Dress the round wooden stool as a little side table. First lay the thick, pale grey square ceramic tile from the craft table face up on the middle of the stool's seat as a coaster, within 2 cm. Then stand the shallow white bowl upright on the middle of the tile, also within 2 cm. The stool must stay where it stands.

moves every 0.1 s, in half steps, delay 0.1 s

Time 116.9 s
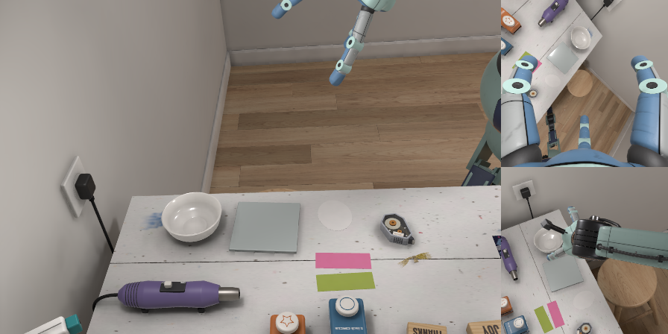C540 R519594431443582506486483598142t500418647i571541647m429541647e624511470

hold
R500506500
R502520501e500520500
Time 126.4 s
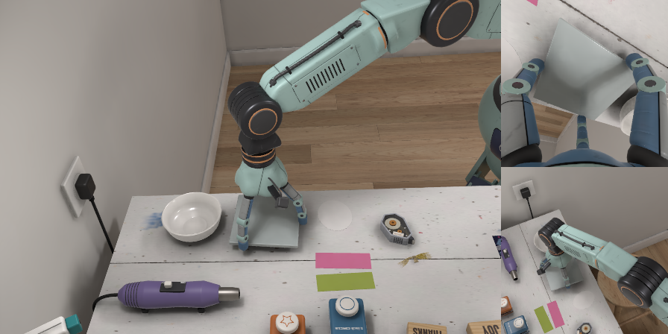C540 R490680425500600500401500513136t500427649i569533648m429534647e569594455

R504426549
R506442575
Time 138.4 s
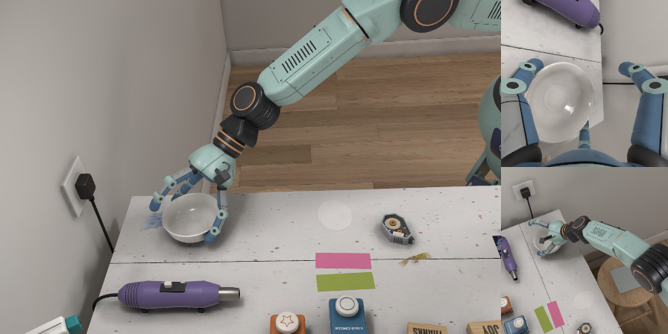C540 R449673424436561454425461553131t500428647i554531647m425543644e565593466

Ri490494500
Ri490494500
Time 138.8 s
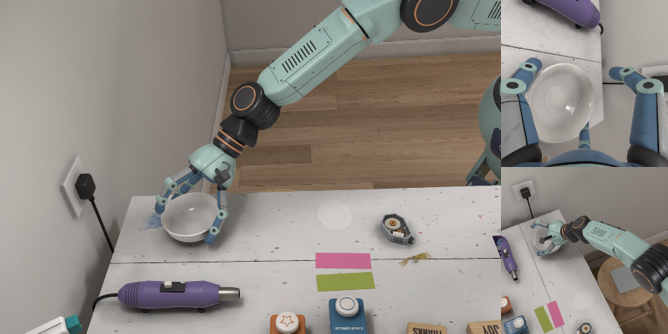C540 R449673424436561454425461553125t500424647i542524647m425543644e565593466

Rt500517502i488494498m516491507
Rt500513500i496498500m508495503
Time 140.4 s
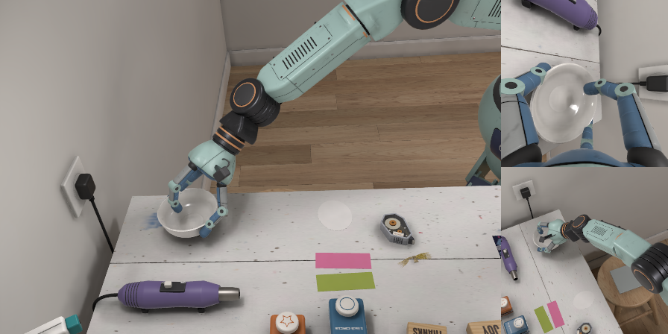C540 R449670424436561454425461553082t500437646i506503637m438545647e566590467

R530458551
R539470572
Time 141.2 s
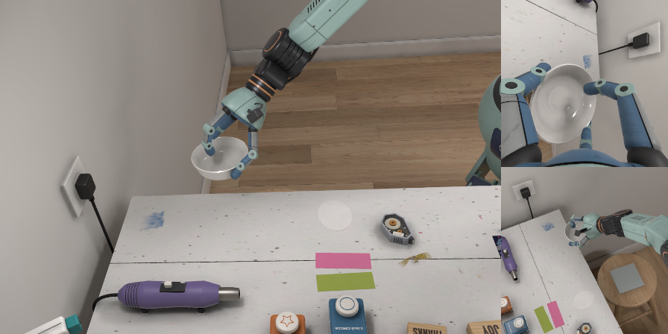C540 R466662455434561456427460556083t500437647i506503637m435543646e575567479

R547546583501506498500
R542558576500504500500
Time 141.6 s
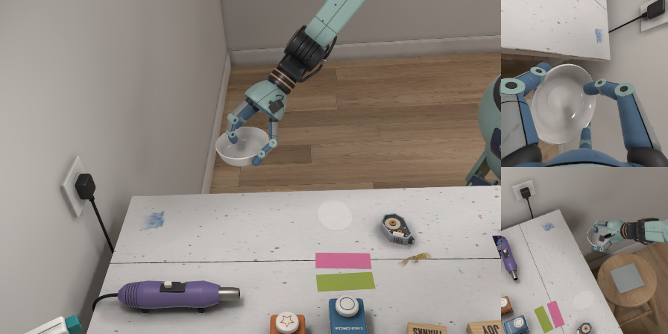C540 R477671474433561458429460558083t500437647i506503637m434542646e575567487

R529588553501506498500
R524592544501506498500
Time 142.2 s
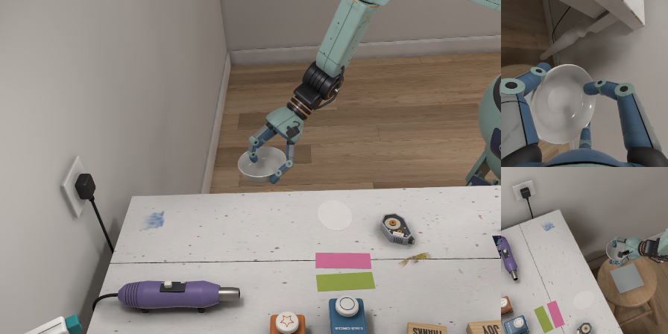C540 R485700489430561463432461562083t500437647i506503637m433542646e565584496

R516598531500506500500
R515598528
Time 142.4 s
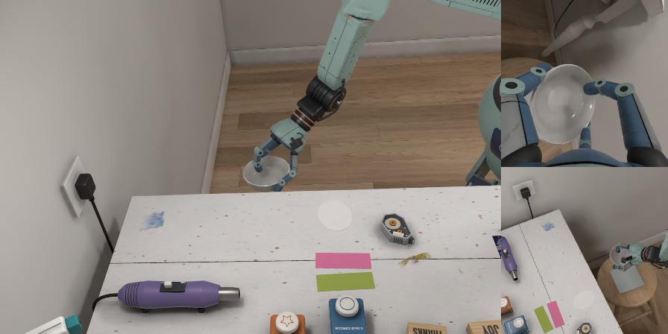C540 R487711493430561463433461563083t500437647i506503637m433542646e562593499

R511596522500504500500
R509592514
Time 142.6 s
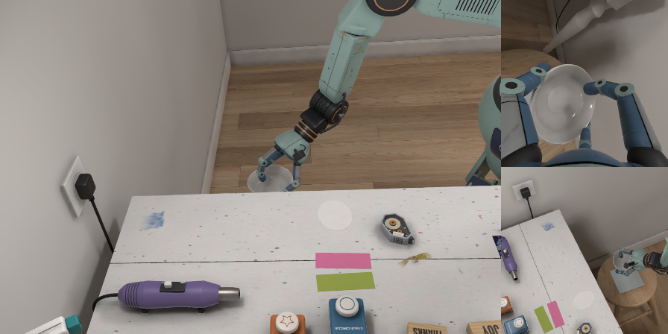C540 R489722496429561465434461564083t500437647i506503637m433542646e560602501

R507580508
R504564505
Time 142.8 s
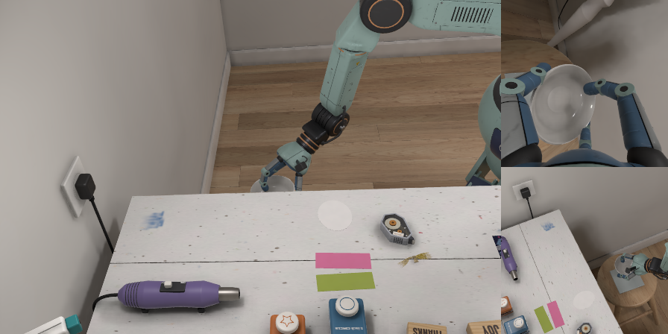C540 R490733498429561465435461565083t500437647i506503637m433542646e558612503

R501546503t501526500m523467505
R500530500
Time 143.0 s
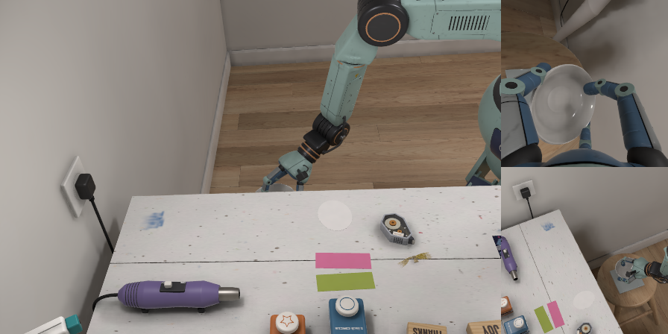C540 R490740498429561465435461565083t500437647i506503637m433542646e558619503

R500516500
R500508500
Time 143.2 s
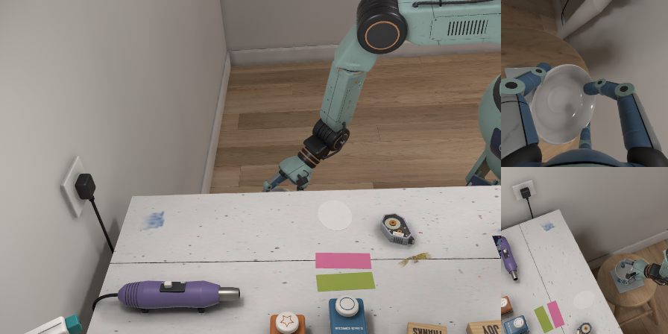C540 R490744498429561465435461565083t500437647i506503637m433542645e558623504

R500502500
hold
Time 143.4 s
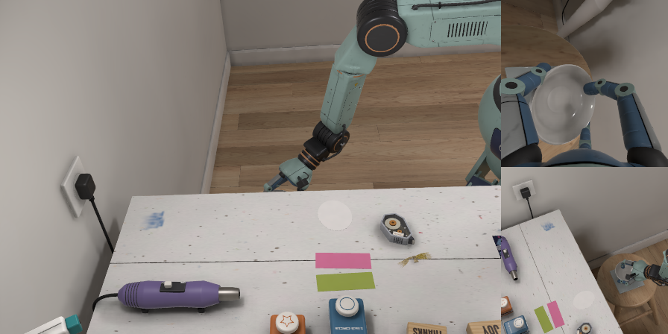C540 R490745498429561465435461565083t500437647i506503637m433542645e558624504

hold
R500502500502500501500
R503506499
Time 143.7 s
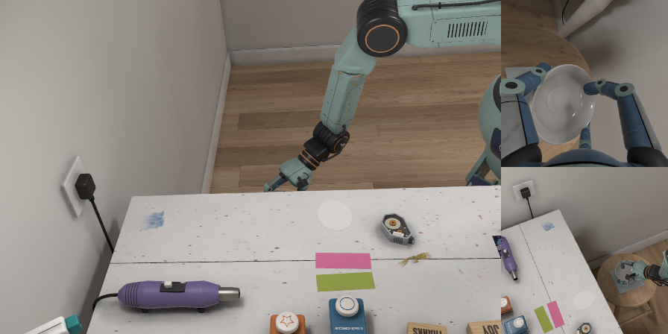C540 R490745498429561466435461565083t500437647i506503637m433542645e558624504

R504508497501500503500
R505508496502500505500
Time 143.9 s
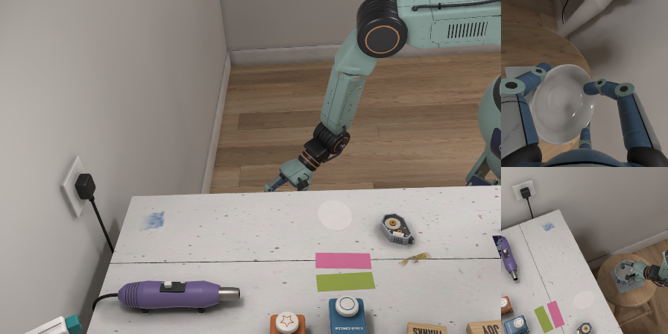C540 R490746498429561466435460565083t500437647i506503637m433542645e558624503

R502508496
R502508496503500504500
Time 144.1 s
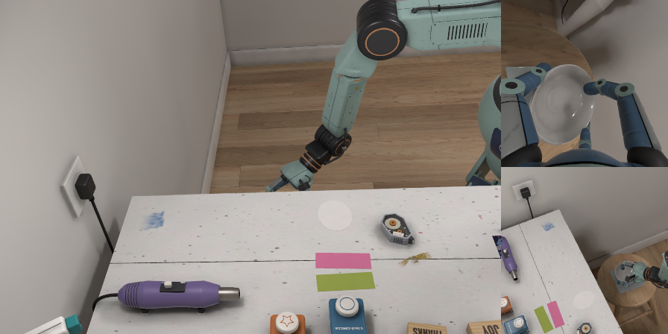C540 R491747498427560466436458564083t500437647i506503637m433542645e558626503

R502508496
R503510499
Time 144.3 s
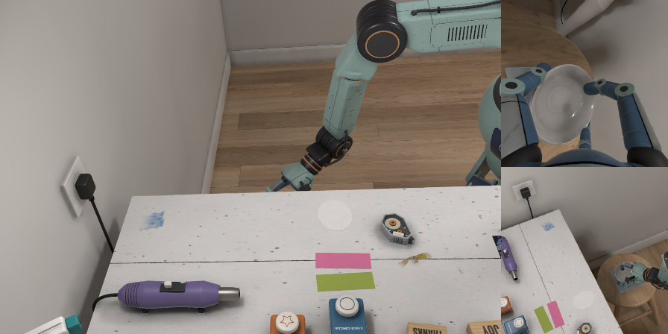C540 R491748497427559467436457564083t500437647i506503637m433542645e558627503

R500510500
R500510500
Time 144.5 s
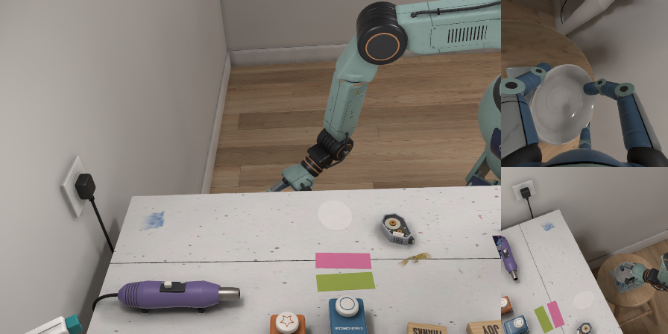C540 R491749497426559467437457564083t500437647i506503637m433542645e558628503

R501508498
R500498500t501526500m522467505
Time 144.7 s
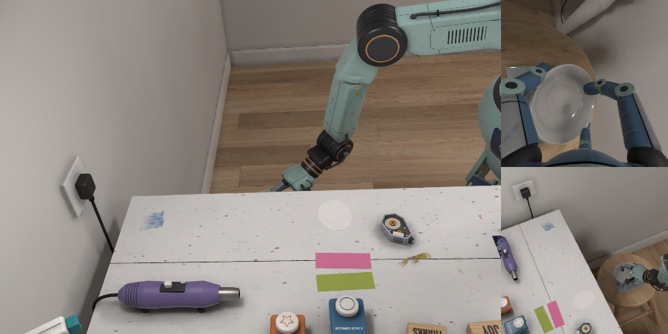C540 R491750497426559467437456564083t500437647i506503637m433542645e558629503

R500498500
hold
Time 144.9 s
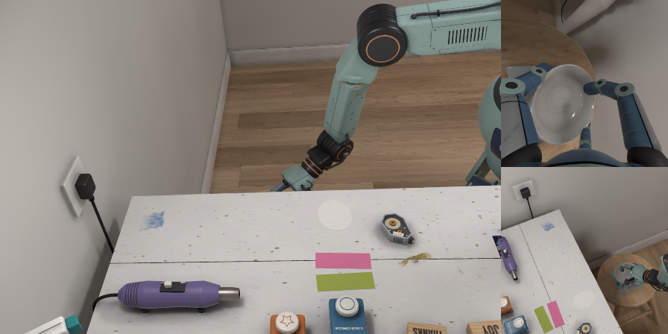C540 R491750497427559467436456564083t500438647i506503637m433542645e558629502

hold
hold
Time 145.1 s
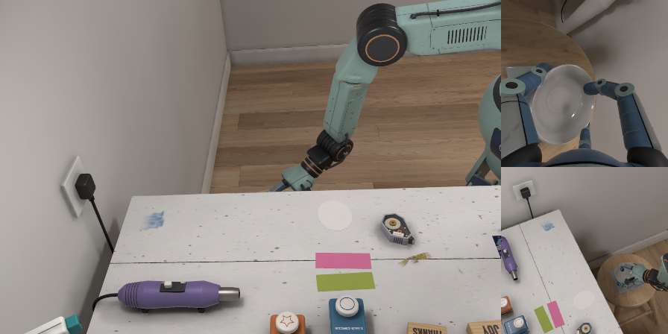C540 R491750497426559467436457564083t500438647i506503637m432541645e558629502

hold
Rt500514501m514483506
Rt500501500m501498501
Rt500498500i502501500m499500501
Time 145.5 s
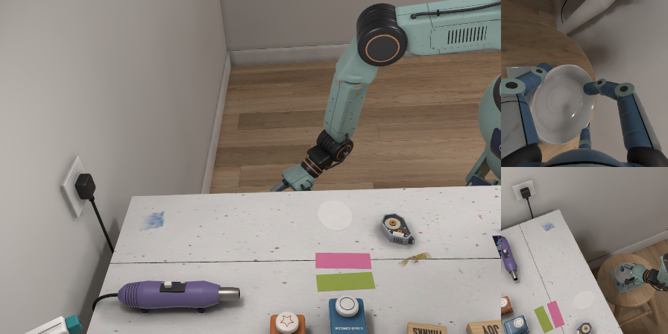C540 R491750497426559467436457564084t500437647i506503637m431542645e558629502

Rt500497500i504502501m498500501
Rt500494500i515508505m495501499
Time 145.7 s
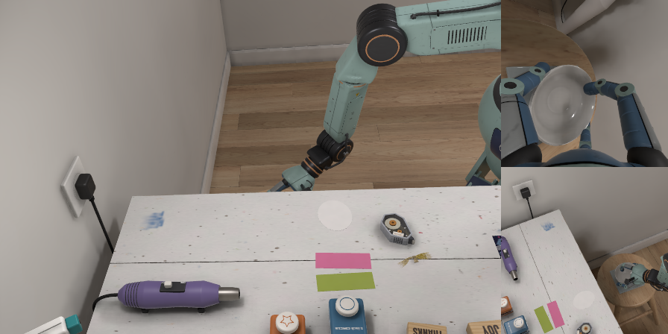C540 R491750497426559467436457564089t500435646i507503637m429545644e558629502

Rt500482499i539523510m485506490
Rt500471491i554532509m473512479
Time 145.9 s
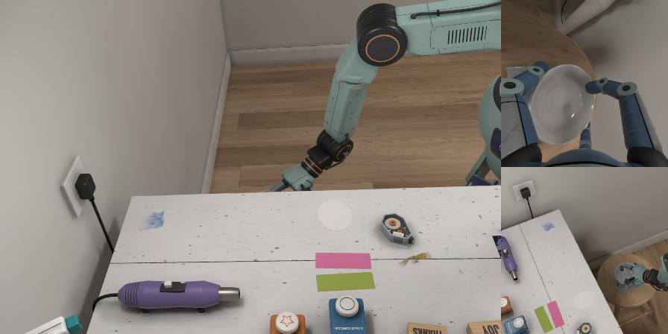C540 R491749497426559467436457564096t500432646i512506638m426546644e558629502

Rt500479492i550529500m479510483
Rt500493497i535521493m491504492
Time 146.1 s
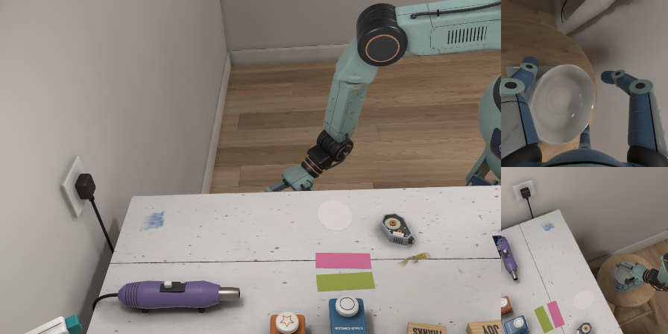C540 R491750497426559467436457564141t500415644i542524649m413551635e558629502

Rt500502502i519511494m502499502
Rt500503502i509505497m505497504
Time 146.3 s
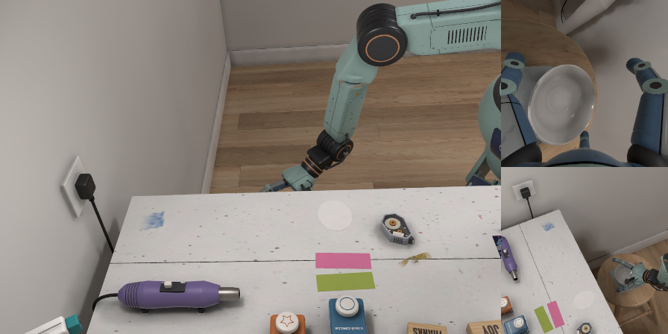C540 R491750497426559467436457564142t500406639i569540645m405555629e558629502

Ri503502499m507496505
Ri501500499m509495506
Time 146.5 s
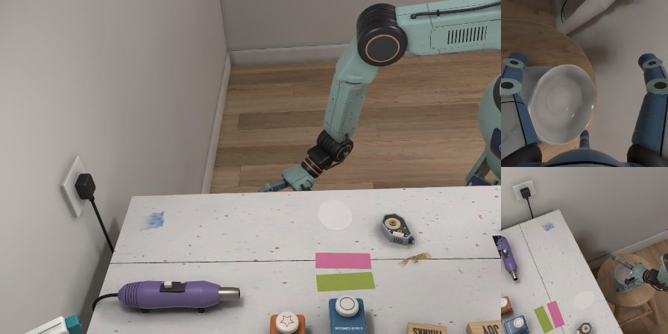C540 R491750497426559467436457564142t500408641i578545642m407554630e558629502

Rm509495506
Rm509495507
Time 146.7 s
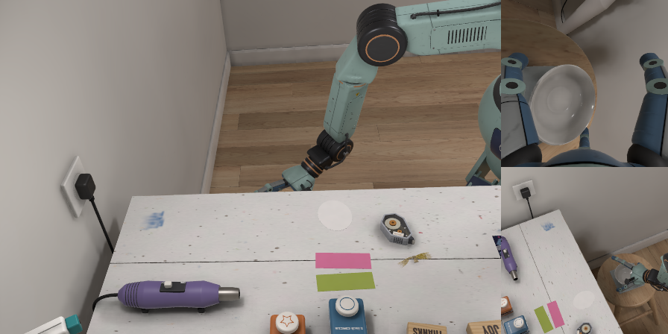C540 R491750497426559467436457564142t500409641i578545642m412551634e558629502

hold
hold
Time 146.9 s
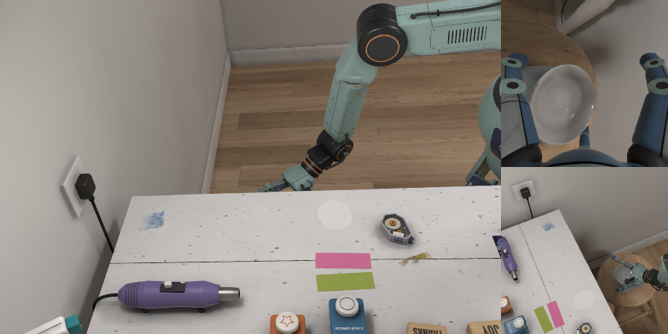C540 R491750497426559467436457564142t500409641i579545642m417548638e558629502

hold
R504496502
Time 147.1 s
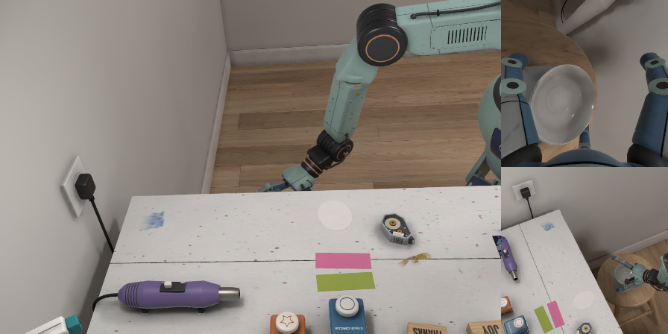C540 R491750497426559467436457564142t500409641i579545641m420546641e558629502

R510486503
R515472506
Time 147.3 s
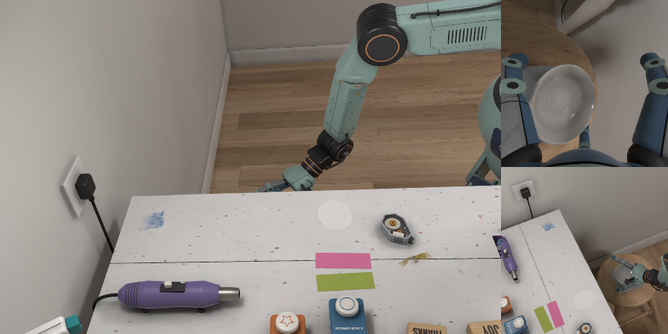C540 R491749497426559467436457564142t500409641i579545641m421546641e558628503

R520462510
R525450513
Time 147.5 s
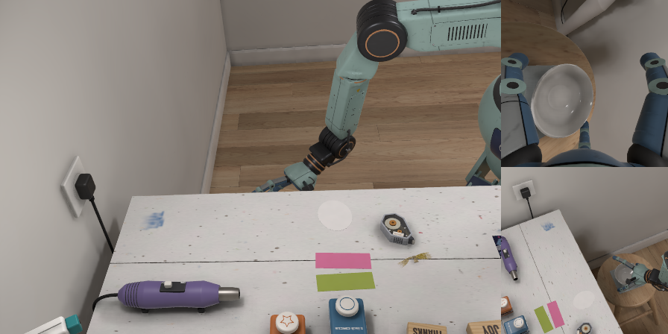C540 R493746498426559467437457564142t500409641i579545641m421546641e558625503

R533438515
R536430517
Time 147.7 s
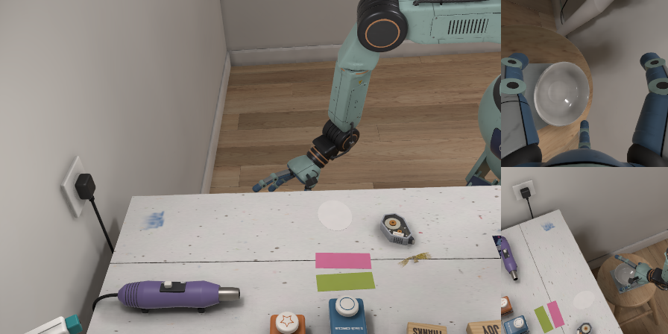C540 R496741499426559467437457564142t500409641i579545641m421546641e558619504

R538428518
R536434517
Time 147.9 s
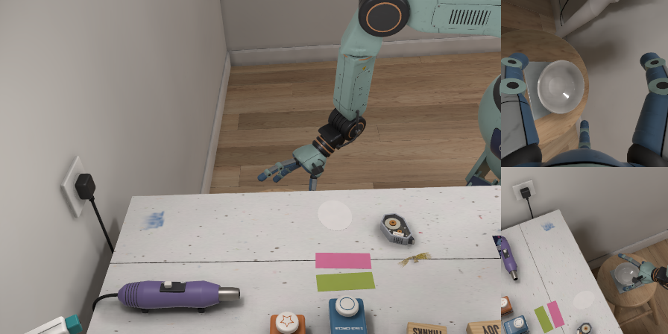C540 R500733501426559467437456564142t500409641i579545641m421546641e559611505

R531442514
R524452510
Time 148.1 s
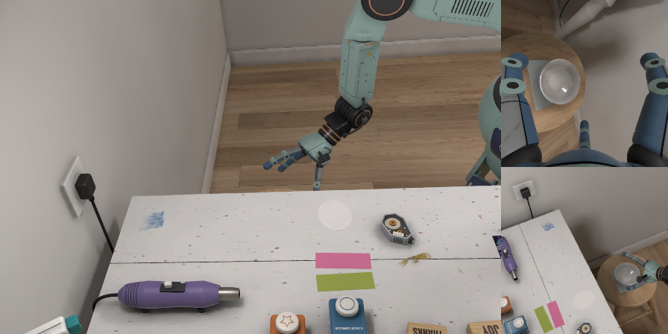C540 R504726503426559467437456564142t500409641i579545641m421546641e560603507

R518464509
R512478506
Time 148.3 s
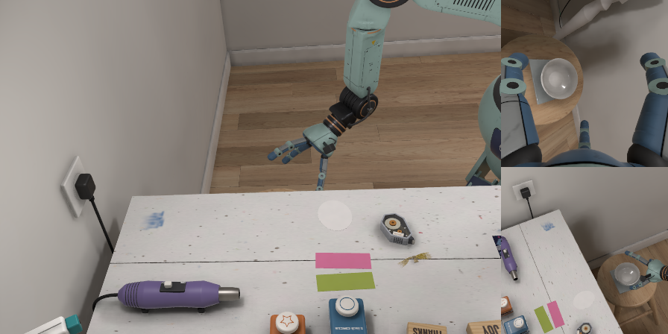C540 R507720504426559467437456564142t500409641i579545641m421546641e562597508

hold
hold
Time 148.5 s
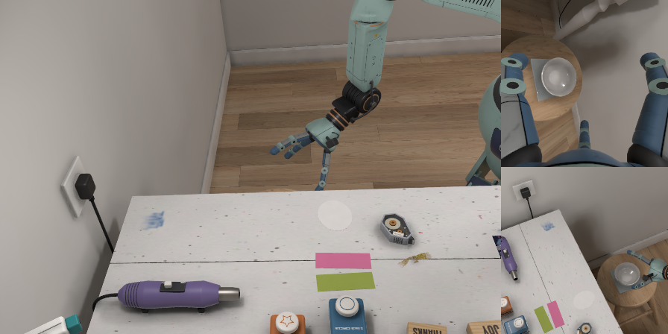C540 R508717505426559467437457564142t500409641i579545641m421546641e563595508

hold
hold
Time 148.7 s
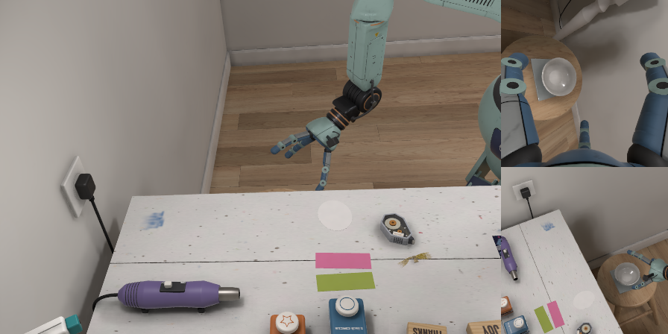C540 R508717505426559467436457564142t500409641i579545641m421546641e563595509

hold
hold
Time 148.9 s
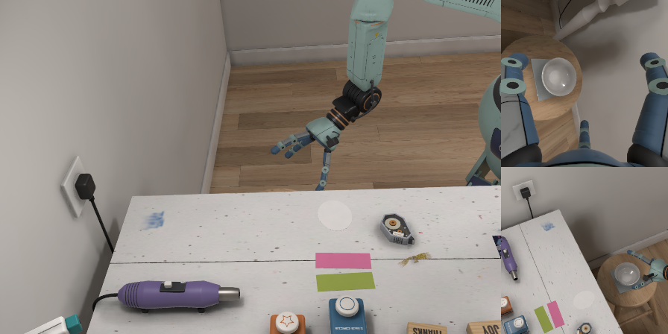C540 R508717505426559467436457564142t500409641i579545641m421546641e563595509

hold
hold
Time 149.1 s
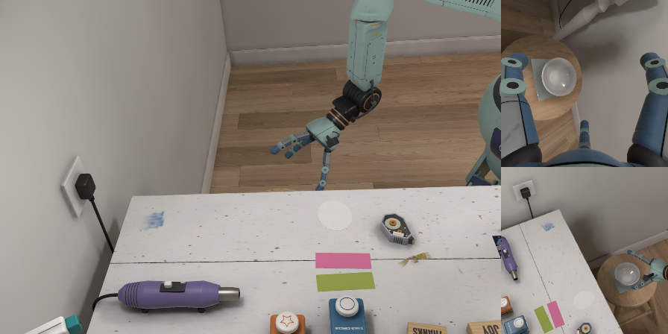C540 R508717505426559467436457564142t500409641i579545641m421546641e563595509

hold
hold
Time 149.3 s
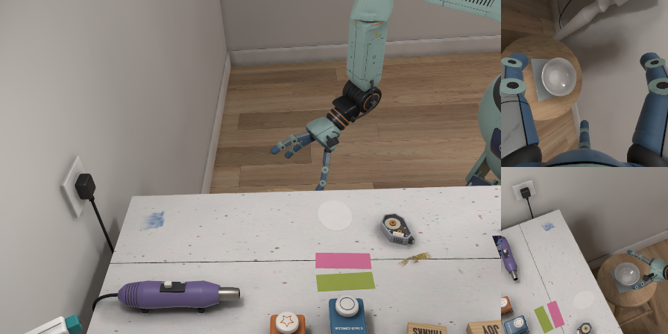C540 R508717505426559467436457564142t500409641i579545641m421546641e563595509

done
